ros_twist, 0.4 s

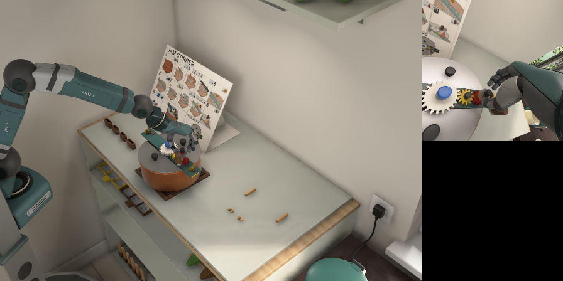R 412 -469 195, 1 -1 -100, 58 -82 1, 32, tips 15 23 125, 24 71 125, 7 70 126. Base. Camera -646 -1158 1270, 68 37 -64, 45 -89 -4

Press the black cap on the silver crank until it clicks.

twist: {linear: {x: 0.017, y: -0.053, z: 0.063}, angular: {x: -0.03, y: -0.01, z: -0.02}}
gripper: {position: 0.031}
thumb: {thumb_x: 0.000, thumb_y: 0.000, thumb_z: 0.000}
index: {index_x: 0.000, index_y: 0.000, index_z: 0.000}
middle: {middle_x: 0.000, middle_y: 0.000, middle_z: 0.000}
cmd_vel: {linear: {x: 0.000, y: 0.000}, angular: {z: 0.000}}
